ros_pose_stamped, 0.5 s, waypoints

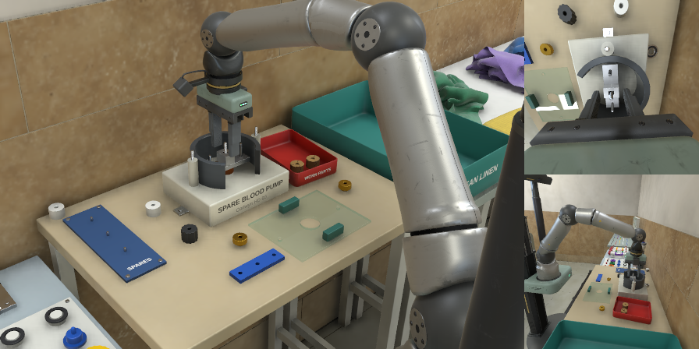R 635 -103 109, 0 0 -100, 100 1 0, 43. Camera -239 576 710, 64 -57 -52, -66 -75 1
pose: {position: {x: 0.6349, y: -0.1028, z: 0.1092}, orientation: {x: -0.703, y: -0.712, z: 0.003, w: 0.000}}
gripper: {position: 0.0427}

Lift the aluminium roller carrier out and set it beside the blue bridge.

pose: {position: {x: 0.6349, y: -0.1035, z: 0.0795}, orientation: {x: -0.703, y: -0.711, z: 0.002, w: 0.000}}
